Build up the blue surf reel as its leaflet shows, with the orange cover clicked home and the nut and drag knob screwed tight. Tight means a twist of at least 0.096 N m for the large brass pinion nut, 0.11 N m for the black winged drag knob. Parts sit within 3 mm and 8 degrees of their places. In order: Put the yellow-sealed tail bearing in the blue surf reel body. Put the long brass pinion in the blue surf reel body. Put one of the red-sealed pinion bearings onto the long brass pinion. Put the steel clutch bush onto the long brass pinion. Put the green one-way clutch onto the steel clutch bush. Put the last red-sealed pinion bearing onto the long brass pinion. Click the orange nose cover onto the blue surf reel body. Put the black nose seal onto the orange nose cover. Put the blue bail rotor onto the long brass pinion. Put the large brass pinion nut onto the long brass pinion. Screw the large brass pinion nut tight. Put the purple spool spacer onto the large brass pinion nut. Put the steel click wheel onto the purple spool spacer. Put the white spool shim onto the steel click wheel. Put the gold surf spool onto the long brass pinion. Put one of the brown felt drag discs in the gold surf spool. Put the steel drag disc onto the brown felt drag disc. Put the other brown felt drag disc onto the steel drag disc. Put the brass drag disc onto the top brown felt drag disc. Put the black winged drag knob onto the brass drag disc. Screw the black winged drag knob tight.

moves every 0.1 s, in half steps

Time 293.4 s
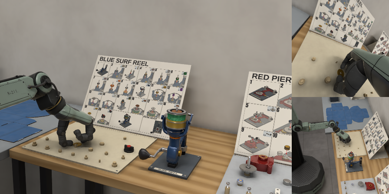C515 R447613502504600503583496556014t522533628i524580631m508552589r487548580e392549400

Rt501501501i500498500
Rt500505500i500495500
hold
R501498498i500495500
R501494498t501501500i501498499
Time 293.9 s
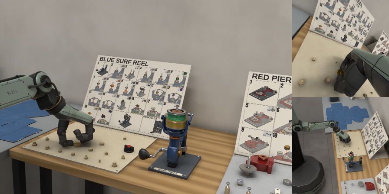C515 R447613502504600502583496556011t522534629i523577632m508552589r487548580e392549400

R500486500t501503498i501496497m500500496r500500497
R500480500r500500496
R500474500t500505498i500495498m500500496
R500474500m500500496r500500496
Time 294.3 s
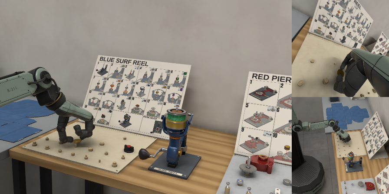C515 R447609502504600502583496556011t522534629i524577630m508553586r487548577e392549400

R500484500t500504498m500500496
Rm500500496r500500497
Rm500500496r500501497
hold
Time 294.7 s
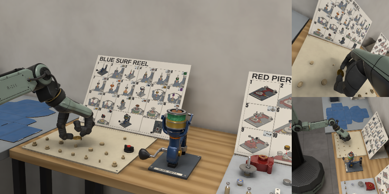C515 R447607502504600502583496556011t522534629i523577631m508553581r487549572e392549399

R503496500m500501497r500501498
R511486496500498500500r500501498
R522474491500496500500
R538458484500492500500
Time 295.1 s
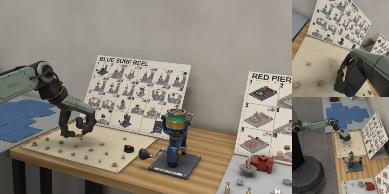C515 R450603501504600503582496557012t522534629i523577631m508554578r487550570e392549399

R553444477500490500500
R565438471499486502500
R572438469499484502500
R577440468500484500500
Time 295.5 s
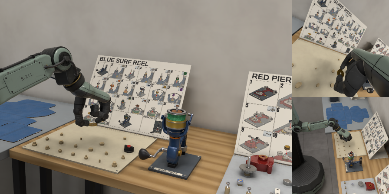C515 R464590495503600503575496566012t522534629i523577631m508554578r487550569e395549400

R578444467500484500500
R578446467498484499500
R580446465497484500500
R581446466499484502500
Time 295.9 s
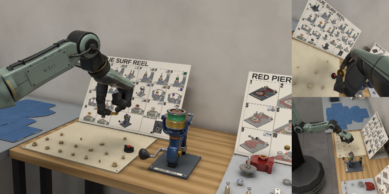C515 R481578488502600503566497575012t522534629i523577631m508554578r487550569e404547404

R581446466500484500500
R578446467498482499500
R578446467497482500500
R582452465499484502500
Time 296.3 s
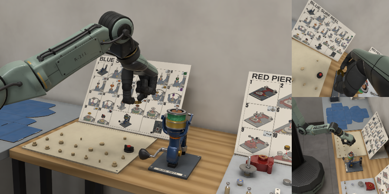C515 R499566481502600502555497583012t522534629i523577631m508554578r487550569e419543408

R585458464499484502500
R586468463500486500500
R584482463500488500500
R569492469500490500500
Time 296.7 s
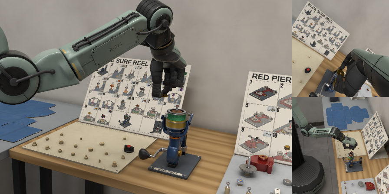C515 R516559474501600502546498589012t522534629i523577631m508554578r487550569e436535410

R549496479500492500500
R530498487498496499500
R515498494
R504500498
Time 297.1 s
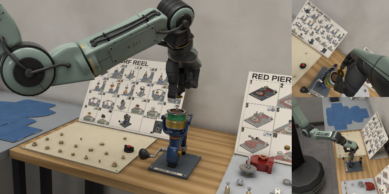C515 R526559469500600502542498591012t522534629i523577631m508554578r487550569e442531410

hold
hold
hold
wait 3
R500510500
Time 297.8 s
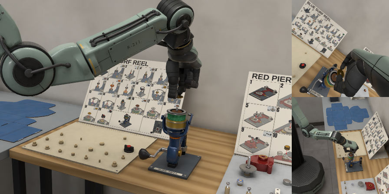C515 R526559469501600502542498591012t522534629i523577631m508554578r487550569e442531410

R500520500
R500524500
R500524500
R500520500
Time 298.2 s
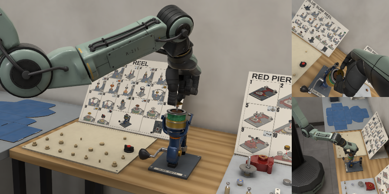C515 R526564469500600502542498591012t522534629i523577631m508554578r487550569e441532409

R500516500
R500512500
R500512500
R500512500
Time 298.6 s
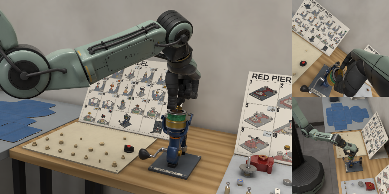C515 R526567469501600502542498591011t522535629i523576631m508554578r487550569e440533409

R500514500
hold
hold
hold
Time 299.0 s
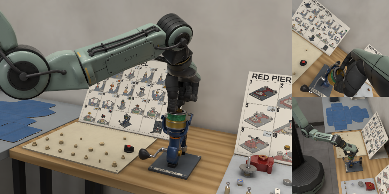C515 R526568469501600502542498591011t522535628i523576631m508554578r487550569e440533409

hold
Ri501497499r500501500
Rt500501500i500499500r500501500
R500500500t500499500i500501500r500499500
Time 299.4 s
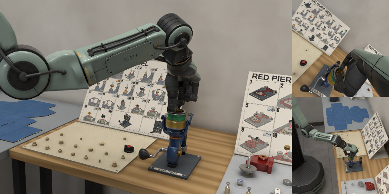C515 R526568469501600502542498591011t522535628i524576631m508554578r487551569e440533409

Rr500499500
Rt500498500i500501500
Rt500497500i499503500m500500502r500500502
Rt500498500m500499503r500499503
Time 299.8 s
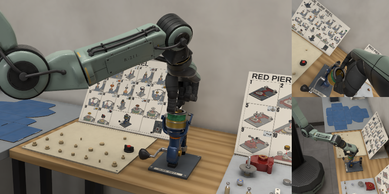C515 R526568469501600502542498591015t522532628i523579631m508554579r487550570e440533409

Ri500502500m500499506r500499505
R500498500t500501500m500500507r500499506
R499486502m500500507r500499506
R494472505m500500505
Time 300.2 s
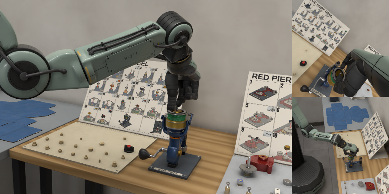C515 R526566470501600502542498591014t522533628i523580631m508553587r487548577e440533409

R474466521502502501500m500500503r500500503
R453472535500504503500t500501500i500498499m500500502
R439500544499504502500t500505500i500494499
R435532549499504502500
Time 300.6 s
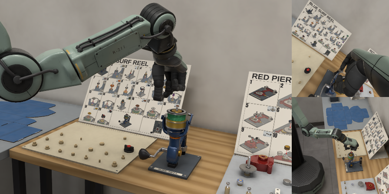C515 R517563476500600502544498590012t522534628i523578630m508553589r487548579e435535411

R442558543500504503500
R452572536500504503500i500498500
R456580532t500501500
R456582532500502500500t500501500
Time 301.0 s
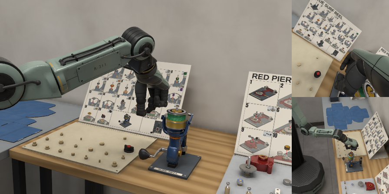C515 R504580486498600501547500588006t522538628i524574630m508553589r487548580e425540411

R457580533500504500500t500498500i500499500
R458580531502504501500t500501499i500497499m500500498r500500498
R461578528t500501500i500500501m500500501r500500501
R467570523500502500500t500502500i500499500m500500499r500500499
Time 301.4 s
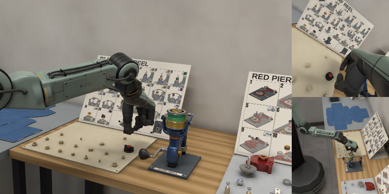C515 R495597492497600501549500587005t522539628i524572630m508552589r487548579e418542411

R478554516t500500501i500501501m500500501r500500501
R488536509t500501500
R496518502
hold
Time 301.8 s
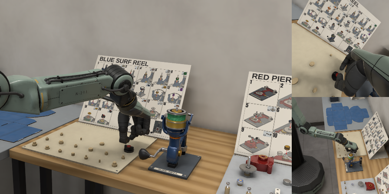C515 R493604494497600501549500587004t522539628i524573631m508552589r487548580e416543411

hold
hold
hold
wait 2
R500512500500502500500
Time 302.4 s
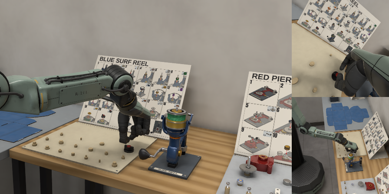C515 R493604494497600501549500587004t522540628i524573631m508552589r487548580e416543411

R500522500
R500522500
R500516500
R500510500
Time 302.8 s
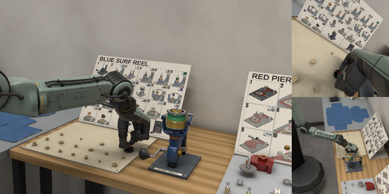C515 R493609494497600501550500587004t522540628i524573631m508552589r487548580e416543411

hold
hold
Rt500501501i500498500
Rt500504501i500495500
Rt500504500i500495500
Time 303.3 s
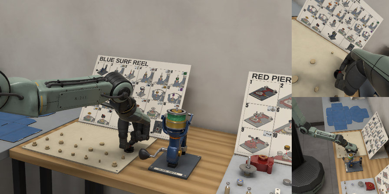C515 R493609494497600501550500587000t522542629i524570631m508552589r487548580e416543411

Rt500505500i501494500
Rt500500499i500499499
Rt501502498i501497498m500500499r500500499
Rt501503497i501496497m500500496r500500496
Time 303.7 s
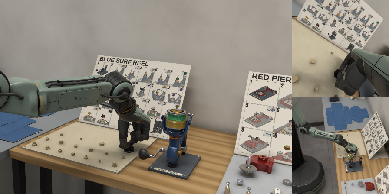C515 R493609494497600501550500587000t522542629i525569631m508552589r487548579e416543411

R500496500
R500492500t500504498m500500496r500500496
R500486500m500500496r500500497
R500480500m500500496r500500497
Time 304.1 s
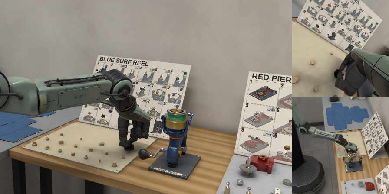C515 R492607494497600501550500587000t522542629i525568631m508553584r487548575e416543411

R500474500m500500496r500500497
R500474500
R502478501m500501497r500501497
R500482500
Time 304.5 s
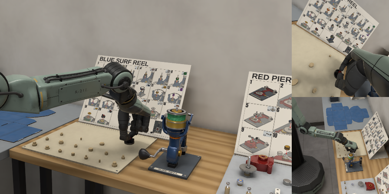C515 R493602494498600501550500587000t522542629i525568631m508553580r487549571e416543411

hold
Rm500500499r500502499
R500500500
hold
R501496498
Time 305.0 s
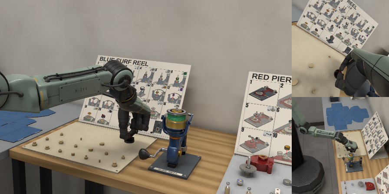C515 R493601494497600501550500587000t522542629i525568631m508553578r487551569e416543411

R506484495
R512470491
R521448486502498501500
R529428479502496501500
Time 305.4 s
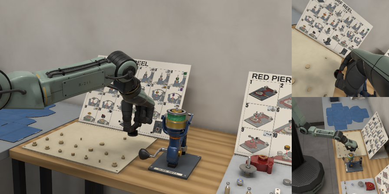C515 R495594492497600502550500587000t522542629i525568631m508553578r487551569e417543411

R535416474500496500500
R539414472499496502500
R540412470499494502500
R542414469
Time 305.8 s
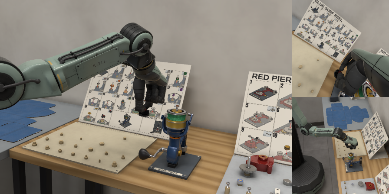C515 R503575486497600502546499589000t522542629i525568631m508553578r487551569e425540412

R546416467499496502500
R551420463499494502500
R558438457499494502500
R568456451
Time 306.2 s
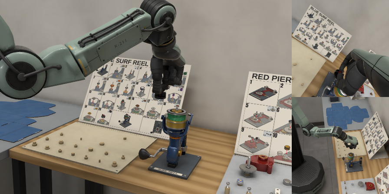C515 R517557476497600502543500590000t522542629i525568631m508553578r487551569e437534412

R562476455500498500500
R551490463500498500500
R530498477
R517498488
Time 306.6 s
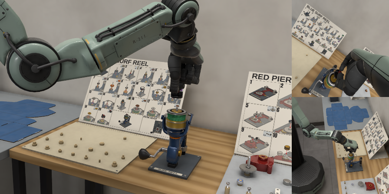C515 R526555469496600502542500591000t522542629i525568631m508553578r487551569e445529410

R505500496498500499500
R501500498
R500500500
hold
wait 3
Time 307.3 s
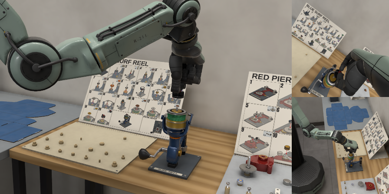C515 R527555469497600501542500591000t522542629i525568631m508553578r487551569e446529410

R500510500
R500518500
R500522500
R500524500
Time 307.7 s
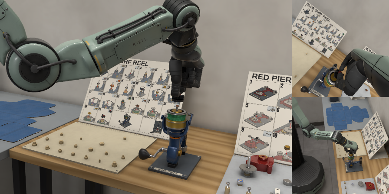C515 R527558469497600501542500591000t522542629i525568631m508553578r487551569e445529410

R500520500
R500514500t501505498
R500512500
R498512499
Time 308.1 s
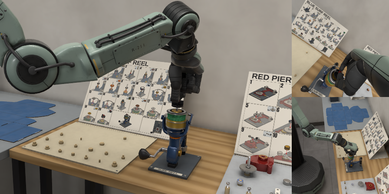C515 R527562469497600501542500591000t522542629i525569631m508553578r487551569e444530410

R500510500
R500510500
hold
hold
